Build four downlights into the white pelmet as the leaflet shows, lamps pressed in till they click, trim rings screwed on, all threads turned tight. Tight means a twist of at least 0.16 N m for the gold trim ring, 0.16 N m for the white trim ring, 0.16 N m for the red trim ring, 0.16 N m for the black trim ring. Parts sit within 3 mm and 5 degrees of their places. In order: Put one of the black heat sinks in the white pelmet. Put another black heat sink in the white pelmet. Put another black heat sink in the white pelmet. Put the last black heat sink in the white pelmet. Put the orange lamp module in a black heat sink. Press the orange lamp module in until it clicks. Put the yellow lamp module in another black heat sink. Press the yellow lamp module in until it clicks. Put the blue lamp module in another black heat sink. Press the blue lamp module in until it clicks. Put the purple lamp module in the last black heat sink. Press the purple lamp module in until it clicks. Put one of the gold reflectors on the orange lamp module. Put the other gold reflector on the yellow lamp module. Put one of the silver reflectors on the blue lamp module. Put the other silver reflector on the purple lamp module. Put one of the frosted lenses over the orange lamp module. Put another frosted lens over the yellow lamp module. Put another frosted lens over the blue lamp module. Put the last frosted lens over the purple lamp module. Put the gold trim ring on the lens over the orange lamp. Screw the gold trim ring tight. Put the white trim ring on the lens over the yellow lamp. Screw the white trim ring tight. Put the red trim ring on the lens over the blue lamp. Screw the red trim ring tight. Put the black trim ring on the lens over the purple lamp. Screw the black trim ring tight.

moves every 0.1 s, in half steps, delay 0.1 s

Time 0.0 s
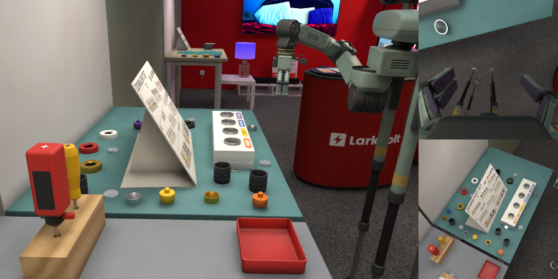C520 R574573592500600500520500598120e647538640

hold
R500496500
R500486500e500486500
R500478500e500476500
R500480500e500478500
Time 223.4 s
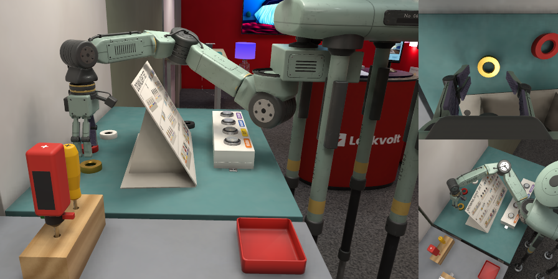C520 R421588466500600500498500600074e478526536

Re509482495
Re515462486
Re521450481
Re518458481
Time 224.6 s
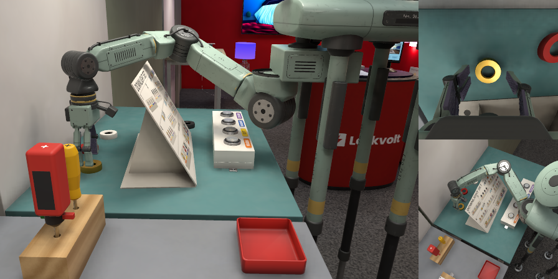C520 R421595466500600500498500600074e479524535

R501498499
hold
Re507480490
Re515460481
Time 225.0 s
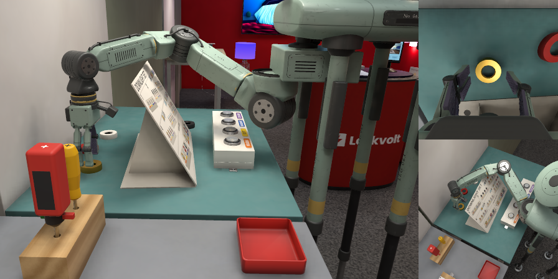C520 R421595466500600500498500600074e479524535

Re516456477
Re510472485
hold
R499500501
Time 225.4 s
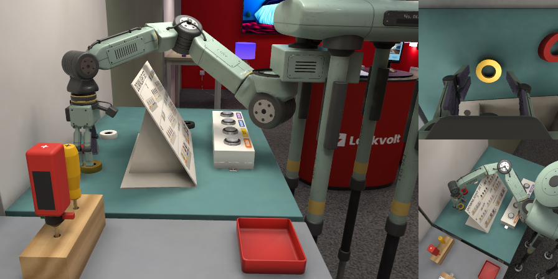C520 R421595466500600500498500600074e481517531

hold
hold
R500516500e493518510
R500528500500498500500e487532515
R499524501e490528512
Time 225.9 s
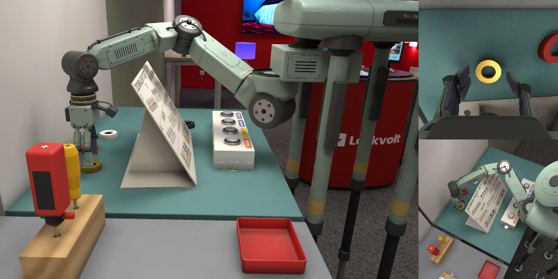C520 R421596466500600500498500600074e481518531

hold
R500500500
hold
R500502500500500500479
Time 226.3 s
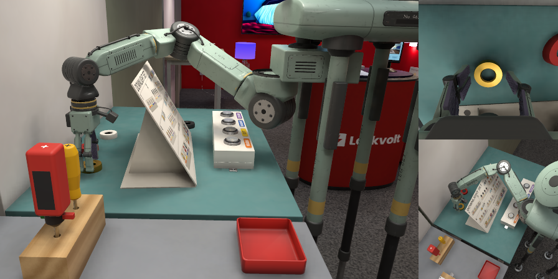C520 R421599466500600500497500600074e479522533

hold
Re495512507
hold
hold
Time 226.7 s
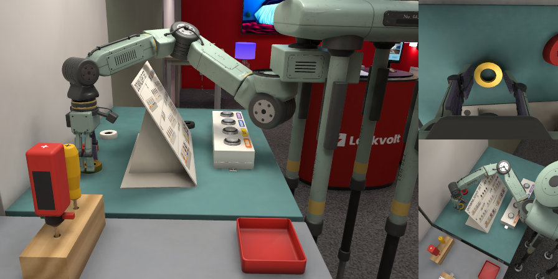C520 R421599466500600500497500600060e479523533

hold
R500482500500500500492e500508506
R500460497e500514511
R502436496498494504500e498516515
